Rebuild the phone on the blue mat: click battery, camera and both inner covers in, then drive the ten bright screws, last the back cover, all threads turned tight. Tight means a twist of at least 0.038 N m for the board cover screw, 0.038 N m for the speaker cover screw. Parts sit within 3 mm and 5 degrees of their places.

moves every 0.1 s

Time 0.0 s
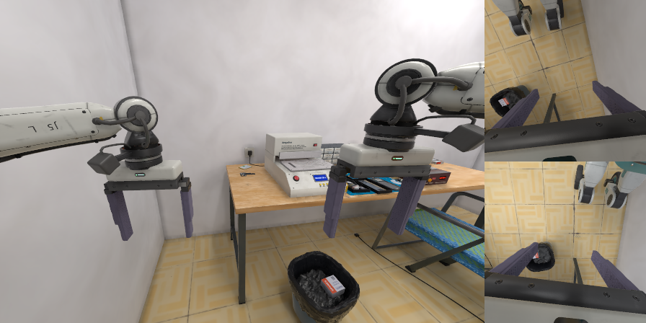C518 R561562318500600500400500494128e613507265 L453573328500600500400500494128e400517275 E496518

hold
B504500496
B513500486
B525499471
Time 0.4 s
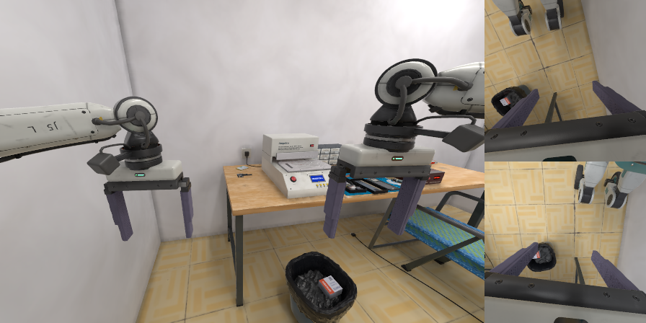C518 R561562318500600500400500494128e613507265 L453573328500600501400500494128e399517273 E496518

R501501501 L501501502 B537499458
B548498447
L501501501 B555497438
R501501501 B560496432
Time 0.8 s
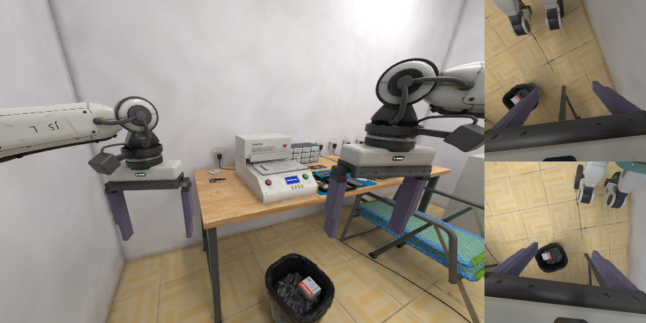C518 R562562318500600500400500494128e614507265 L453573328500600500400500494128e400517275 E496518

B562496430
B561496431
B558496434
B552497440
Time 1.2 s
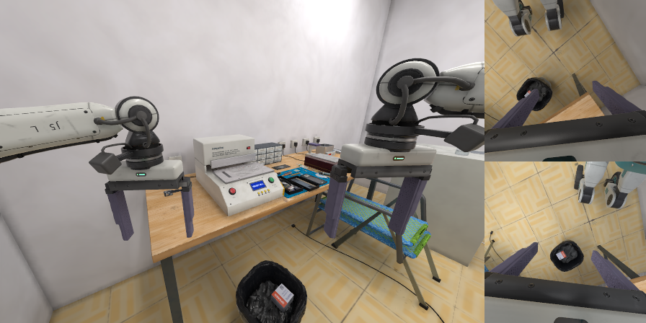C518 R562562318500600500400500494128e612507264 L453573328500600500400500494128e399517270 E496518

B544498450
B534499461
B522499474
B510499489
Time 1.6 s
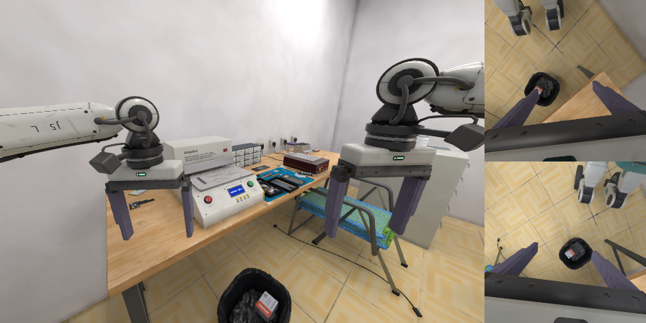C518 R562562318500600500400500494128e613507264 L453573328500600500400500494128e400517274 E496518

R499499499 L499499498 B503500502
B504500512
B509500521
B514501529
